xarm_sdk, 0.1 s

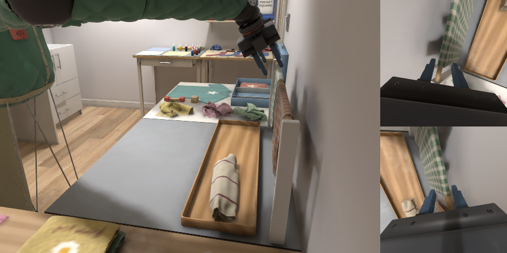R 1012 -128 310, 51 16 -85, 86 -9 50, 39. L 1034 74 310, 47 -26 -84, -86 8 -50, 40. Base. Camera 875 -1063 494, -11 92 -38, 99 12 -1
right.set_servo_cartesian([1012.0, -128.3, 310.1, 149.5, -10.5, 90.0])
right.set_gripper_position(305)
left.set_servo_cartesian([1034.5, 73.9, 310.2, -149.1, -10.7, -102.0])
left.set_gripper_position(309)
base.move(0.0, 0.0, 0.0)

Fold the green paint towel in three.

right.set_servo_cartesian([1013.3, -128.5, 308.2, 149.5, -10.5, 90.0])
left.set_servo_cartesian([1035.8, 73.6, 308.2, -149.1, -10.7, -102.0])
